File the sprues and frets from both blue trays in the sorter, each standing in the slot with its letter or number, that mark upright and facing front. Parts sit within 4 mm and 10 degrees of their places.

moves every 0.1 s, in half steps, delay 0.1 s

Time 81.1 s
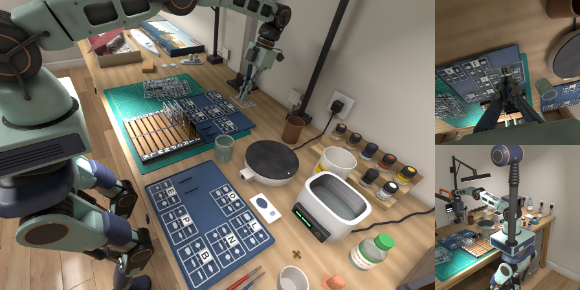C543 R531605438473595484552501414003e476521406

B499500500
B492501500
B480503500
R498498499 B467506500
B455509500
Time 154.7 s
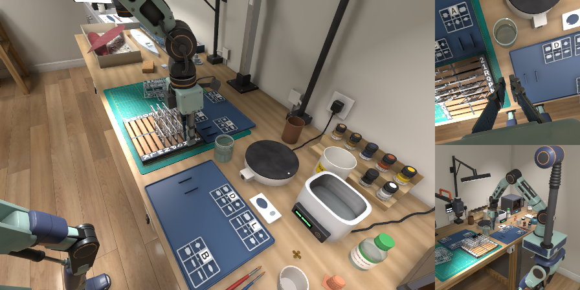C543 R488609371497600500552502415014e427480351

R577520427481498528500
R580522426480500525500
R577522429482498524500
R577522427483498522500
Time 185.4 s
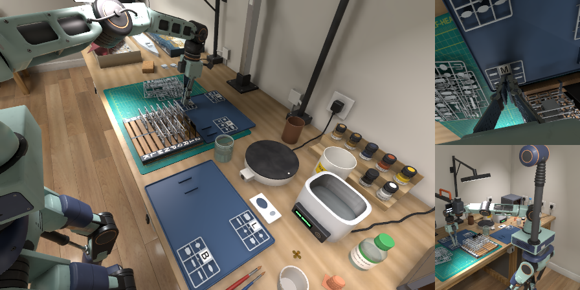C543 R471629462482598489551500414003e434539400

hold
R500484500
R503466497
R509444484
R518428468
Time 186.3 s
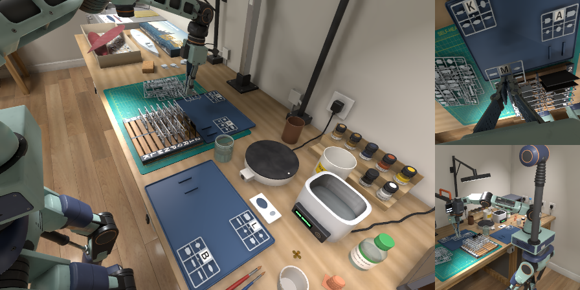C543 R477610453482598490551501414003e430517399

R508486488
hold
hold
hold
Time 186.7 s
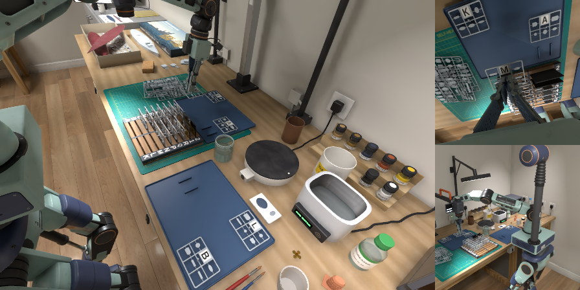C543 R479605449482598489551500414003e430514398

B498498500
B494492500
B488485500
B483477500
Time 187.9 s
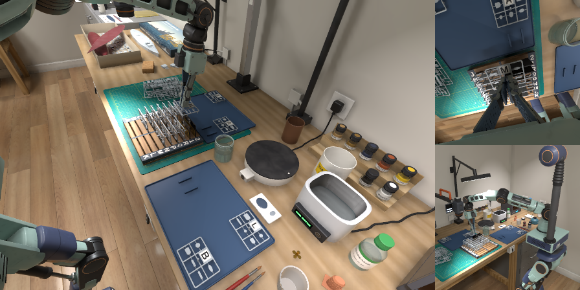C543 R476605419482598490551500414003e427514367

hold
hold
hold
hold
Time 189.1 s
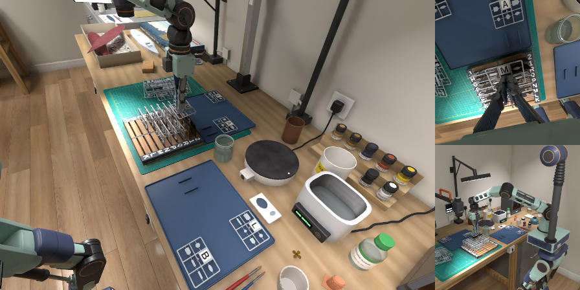C543 R471605415501600502551501414003e409495365

R473498474518500468500
R473498474518500468500
R473498474518500468500
R473500474518500468500
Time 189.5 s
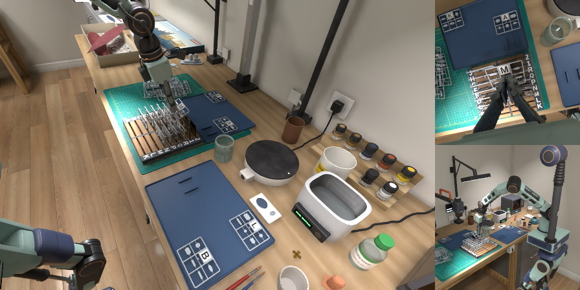C543 R465604409525595516552501414003e392482358

R474502475519500469500
R474502475520500467500
R475502473519500466500
R474500475518500468500
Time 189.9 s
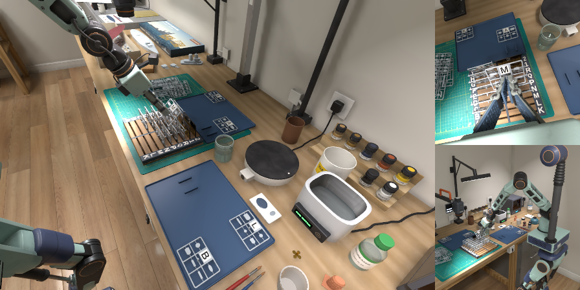C543 R459605403548583529552500415003e386475351

R476502476519500469500e500498497
R477502477520500467500e491514513
R477506477520500467500
R473510479519498466500
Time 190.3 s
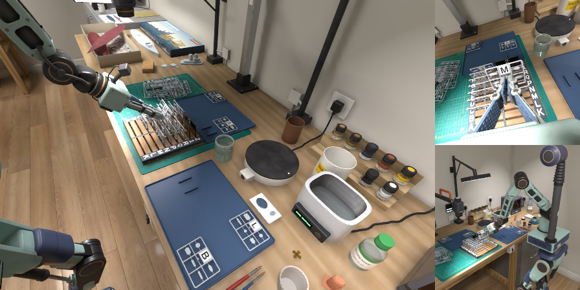C543 R453605398565564540552500415003e383478353

R475512480519498466500
R477514480520500467500
R477516480520500467500
R480518483519500469500
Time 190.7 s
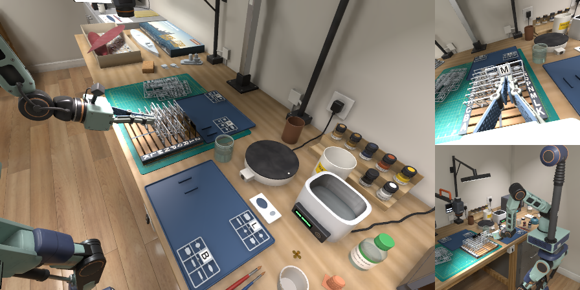C543 R448608393578540548553500415003e369496364

R483522486517500475500
R491526489511500481500
R498530496506500490500
R502532501
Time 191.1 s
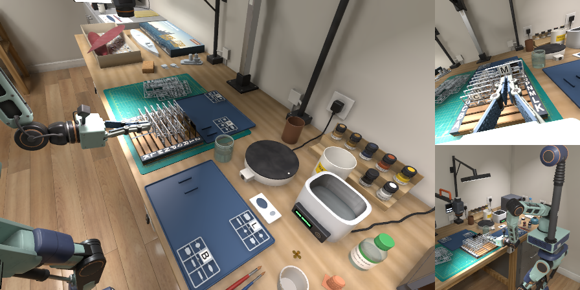C543 R446614391583523551553499415003e361515369

R503520503
hold
hold
hold
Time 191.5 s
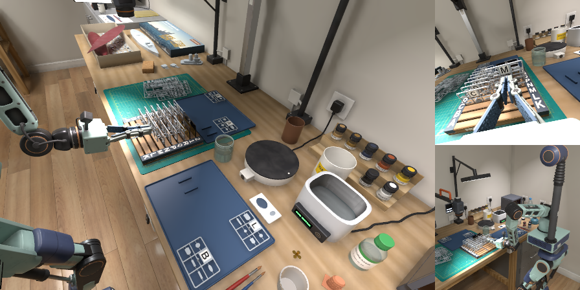C543 R446617391583523551553500415003e361518370

R500508500502500501500
R500516500503500503500
R498520499503500505500
R498518499503500505500
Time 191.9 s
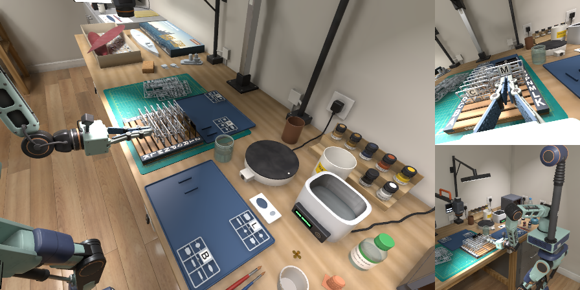C543 R446619391582524552553502415003e362520371

R501518498505500504500
R501520498505498504500
R501518498
R500514500
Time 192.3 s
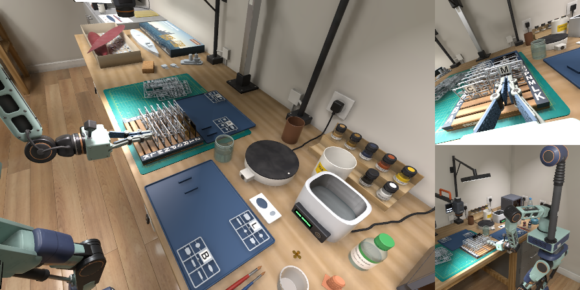C543 R446623391581525553553506416003e362524372

R501510498
R503508497
R501510498497500497500
R499514502491500495500
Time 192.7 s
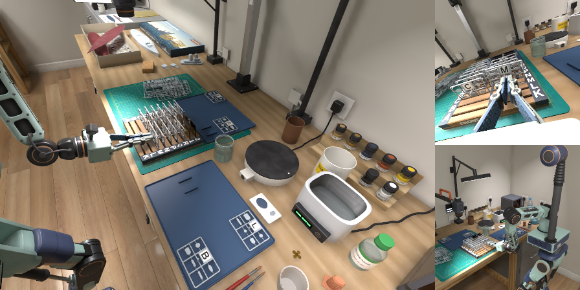C543 R446626390581524553553505416003e362527373

R497516503491500495500
R499514504495500496500
R500508503497500497500
hold
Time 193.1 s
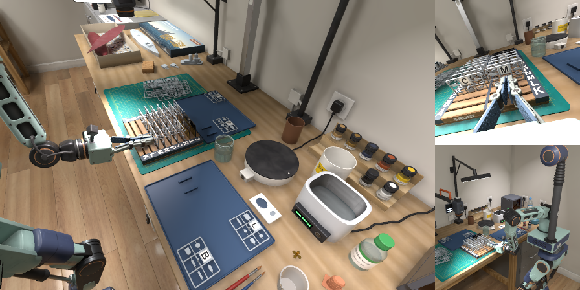C543 R446628391582524552553499415003e362529373

R500502500
hold
hold
hold
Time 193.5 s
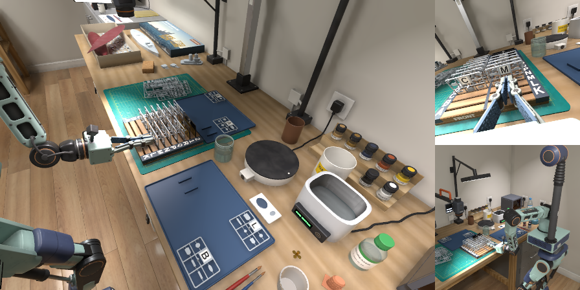C543 R446628391582524552553499415003e362529373

hold
hold
hold
hold
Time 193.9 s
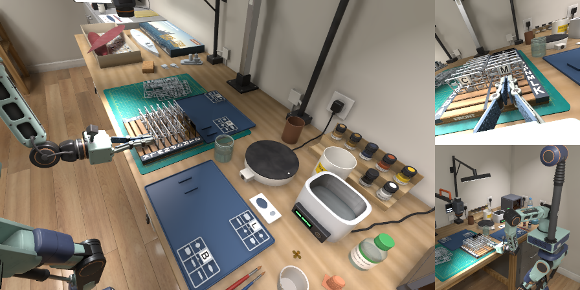C543 R446628391582524552553499415003e362529373

hold
hold
hold
hold
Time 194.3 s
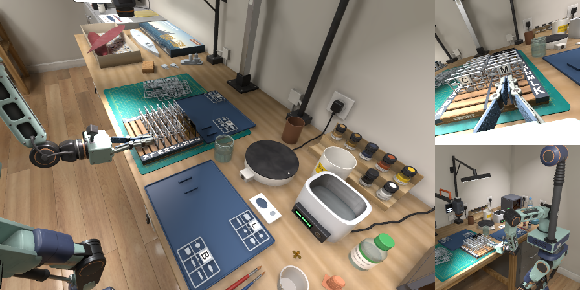C543 R446628391582524552553499415003e362529373

hold
hold
R500502500499500502510
R500502500499500502508
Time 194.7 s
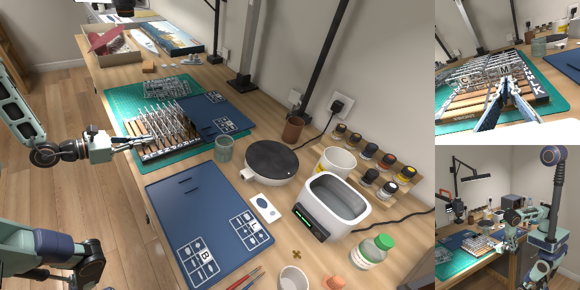C543 R446628391582524551553499415006e362529373

hold
hold
R497500500
R490494494e488490495
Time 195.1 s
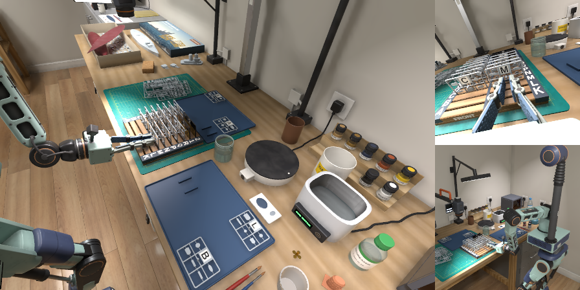C543 R446628391582525551553499415014e362529373

R481482489497500503500e485474490
R485462490495500509500
R494446495491500516500
R507430495486502525500
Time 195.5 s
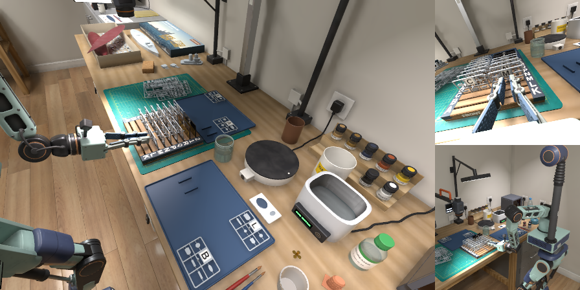C543 R443622389581530551554499416014e360522371

R519428487482502530500
R541444472481500531500
R555468458481500531500
R570484447480502533500
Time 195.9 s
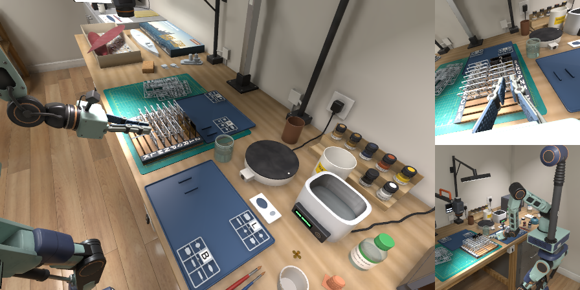C543 R449609385571554545553500415014e374490361

R575494441480502533500
R578496441480500533500
R577496442480500533500
R578494441480500533500
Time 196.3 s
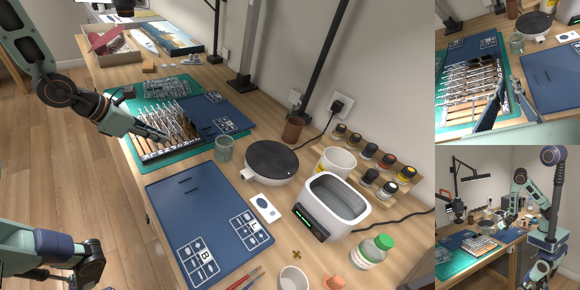C543 R467608371553578533552500415014e404469343

R575496441480500533500
R569498446481500528500
R560500452485500524500
R557502456486500522500
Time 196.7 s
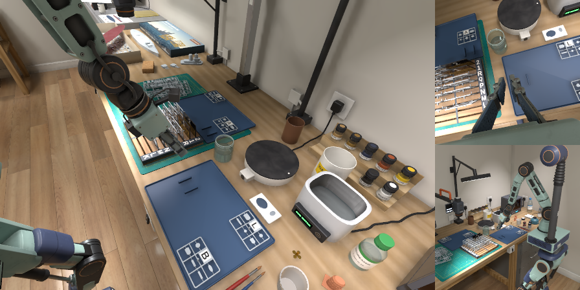C543 R481607359535591522553500415014e424463325

R562504453485502524500
R563506452483502525500e577520445
R567510447482500530500e576532458
R573514444481500531500e582546470
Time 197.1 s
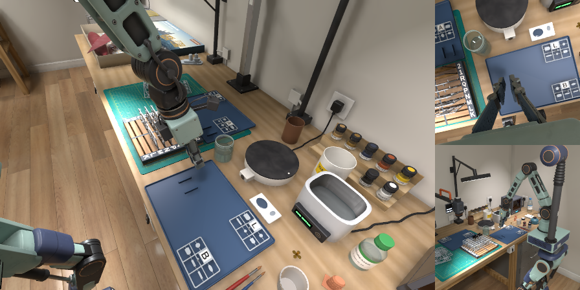C543 R493608351519598511552499415014e437466315

R574518442480502533500e582560482
R575518441480502533500e583572490
R577518442480500533500e581586499
R577518442481500531500
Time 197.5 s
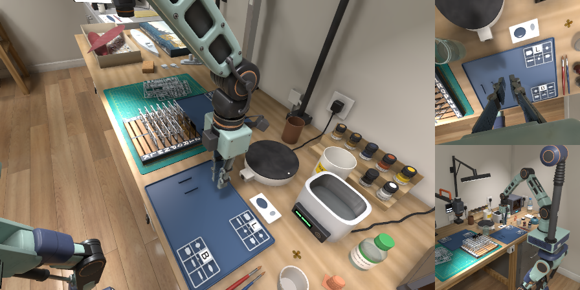C543 R512612336491599494552500415014e460484310

R573518447481502528500
R569518451482502527500
R559516456483500522500
R551514462486500519500
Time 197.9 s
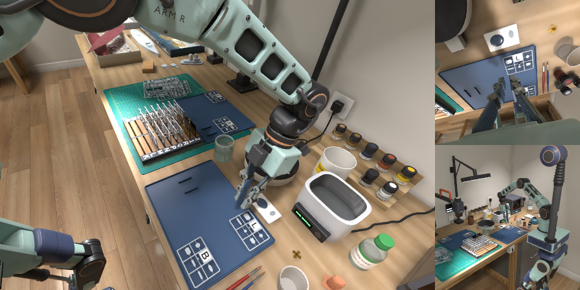C543 R526616325469594482551501414014e474509311

R542510470488500516500
R528514480492500509500
R515522489495500503500
R507518498497498500500
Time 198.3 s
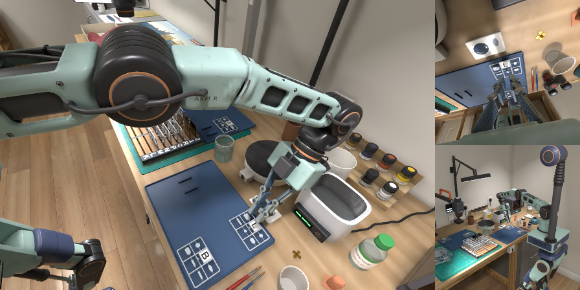C543 R533619320461589477551500414014e479532312

hold
hold
hold
hold
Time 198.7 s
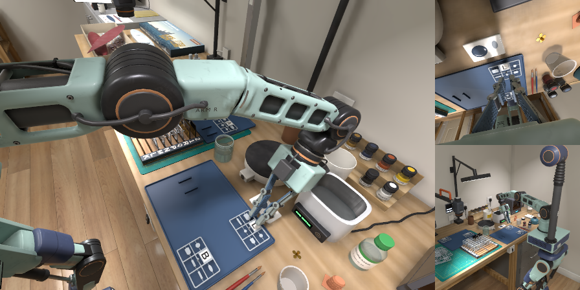C543 R533620320461589476552500414014e479534312

hold
hold
R502500501
hold
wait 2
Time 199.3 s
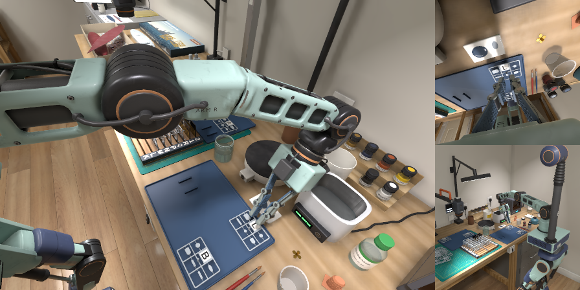C543 R533620320461589476552500414014e479534312

R491510495
R484520491
R481528489502500501500
R482534490
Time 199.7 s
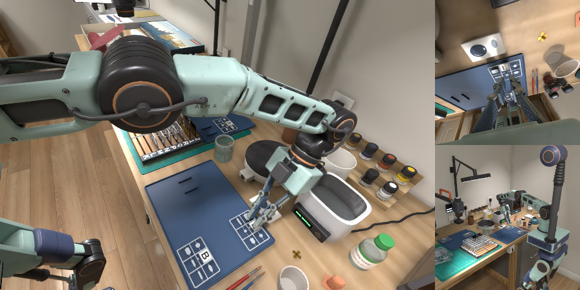C543 R531623319461589476552500414014e479530311

R490532494
R494524498
R498514499499502502500
hold
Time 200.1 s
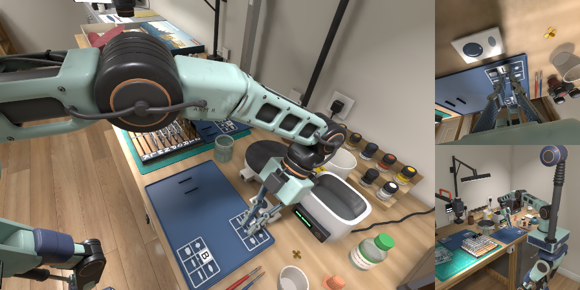C543 R529629318460589477552500414014e479532311

R500500500500500500500
R500498500500500500486
R500500500500500500500
hold
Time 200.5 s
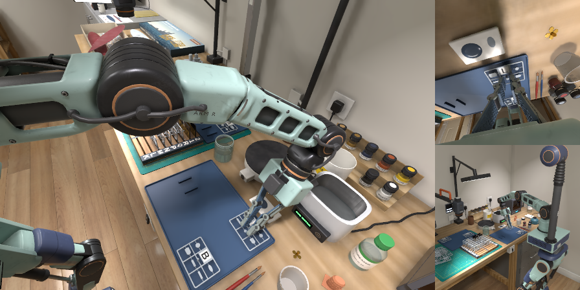C543 R529629318460589477551500414007e479532311

hold
hold
hold
hold
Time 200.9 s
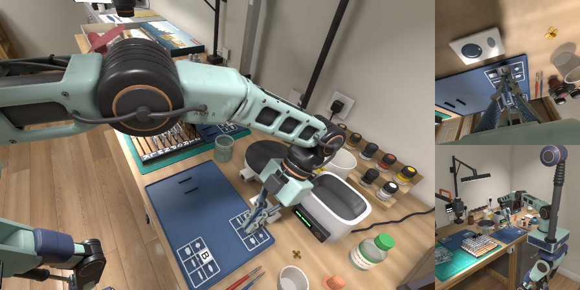C543 R529629318460589477551500414003e479532311

R500500500
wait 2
R500486500
R499470502
R491458508503500497500
R477458514505500494500
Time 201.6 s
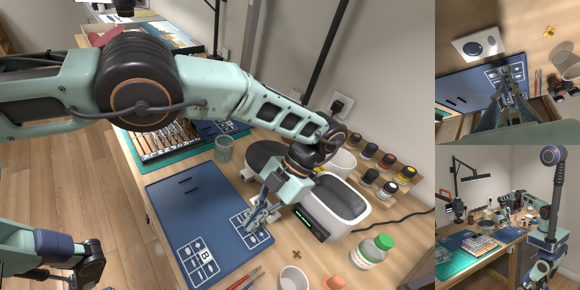C543 R529626318460589477551500414003e479529311

R458468527509500489500
R437484538513502485500
R421492551516502482500
R412494556517502480500
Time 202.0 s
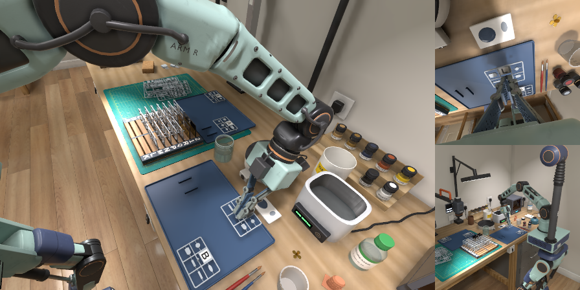C543 R518620325470594484551502414003e470500310

R408494557517502480500
R405494558518504479500
R406494559518504479500
R406494559518502476500
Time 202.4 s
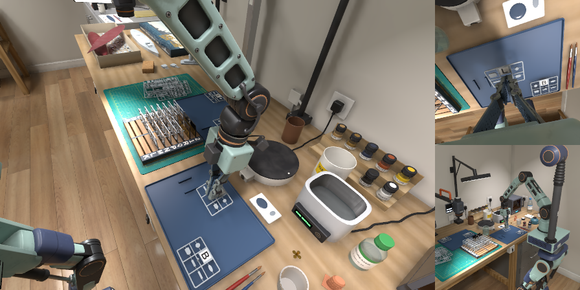C543 R498618338486599497549505413003e457480311

R408494557518502476500
R409496556518504476500
R410496557518502476500
R411496560518502476500
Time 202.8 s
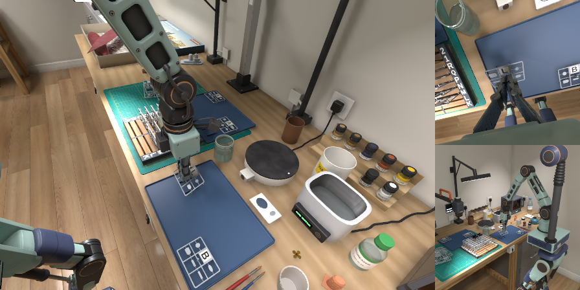C543 R478617351505599511549507413003e441469316

R409496564520502477500
R414496565518500479500
R422496565517500475500e407498576
R431496564515502471500e405508579
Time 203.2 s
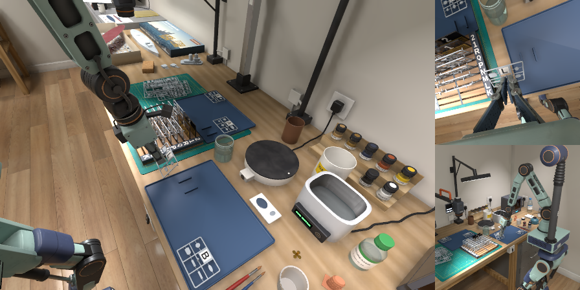C543 R459616365523594524549510414003e423466331

R446498556515504468500e405520579
R458498548513504466500e405530576
R466500542512504465500e403542572
R469502539513502464500e404552570
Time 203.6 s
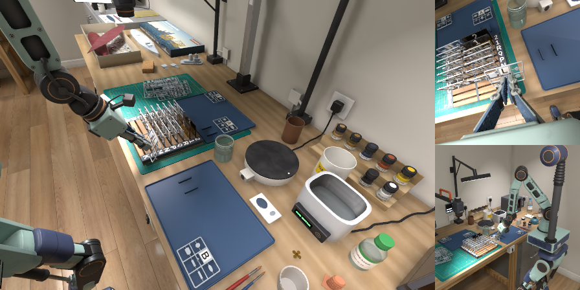C543 R449616375543585531549507413003e407469343

R473502534515498465500
R477502530516496466500
R479502527516496466500
R480504525516498466500
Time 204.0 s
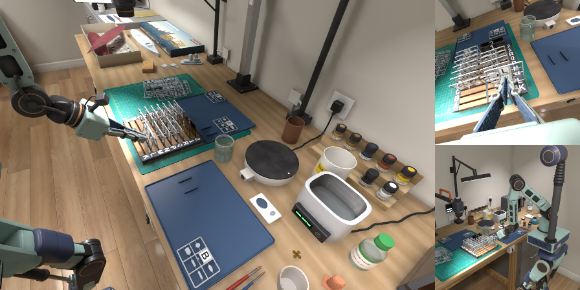C543 R443616383565564541551503414003e385486360

R484508521514498472500
R490516515511498481500
R496524510506498490500
R502528507
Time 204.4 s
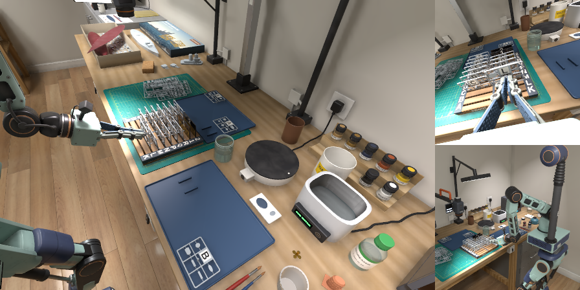C543 R440619387575547547553501415003e375501368

R503520503
hold
R500502500
R500500500500500500500
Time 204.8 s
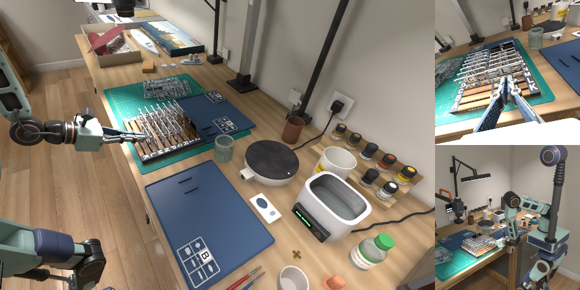C543 R440622388575546547553501415003e375504369

hold
R500498500505500504500
R498498499509500508500
R498502499508500507500
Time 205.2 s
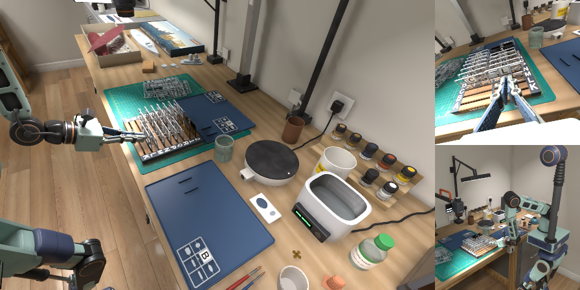C543 R440622387574547549553505415003e377503369

R500508500
R501510498
R503510497
R501510498497500497500
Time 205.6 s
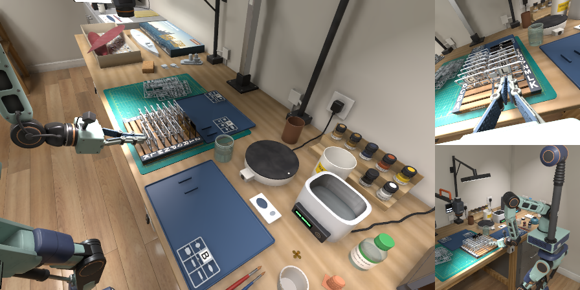C543 R440624387573547549553507415003e377505370

R499512502493500496500
R497514503493500496500
R497516503493500496500
R499512502
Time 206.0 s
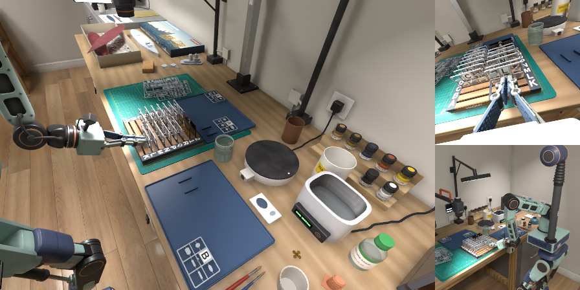C543 R440626388575547547553502415003e376507371

hold
hold
R500502500499500502510
R500502500499500502508
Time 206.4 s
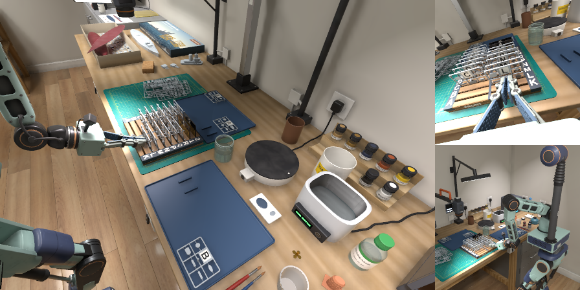C543 R440627388575546547553500415003e375509371

hold
R500500500500500500500
R497498497
R488490492
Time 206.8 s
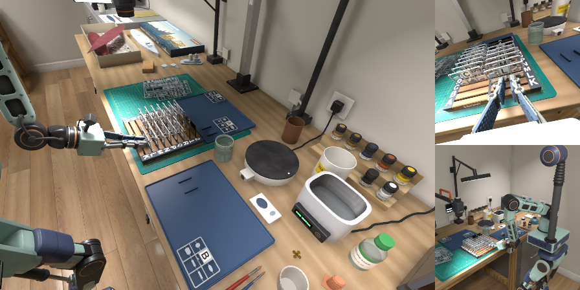C543 R440627388575547547553500415014e375508371

R485484487497500503500
R492486482492502509500
R503490479487504515500
R515492468482506521500
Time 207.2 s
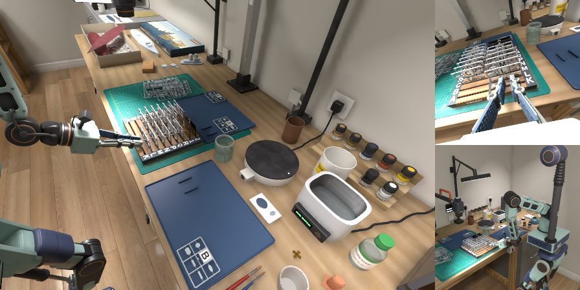C543 R438624384572554543552499414014e377500368

R521494460478506526500
R525494456476506527500
R529494451477506530500
R529494448478504531500
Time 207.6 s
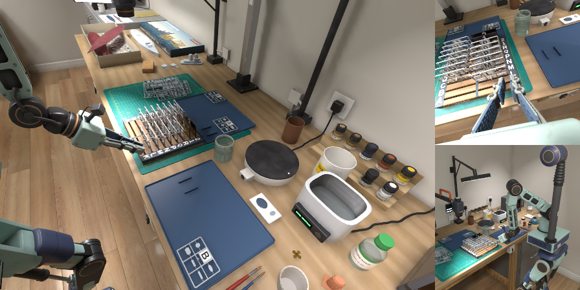C543 R443623374561574529549494413014e391483359

R530492447478504531500
R530494447478504531500
R530494447480502533500
R532496445480500533500
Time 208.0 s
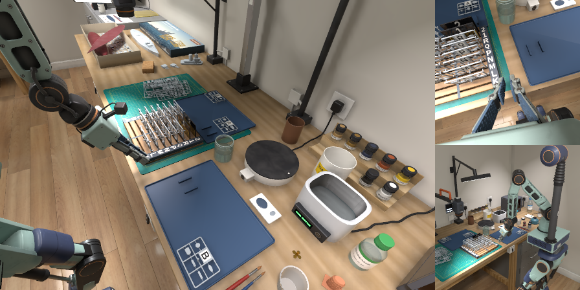C543 R449621364544588516548492413014e402474349

R533496441482500532500
R534496440481500534500
R538494435481500534500
R544494432482500532500
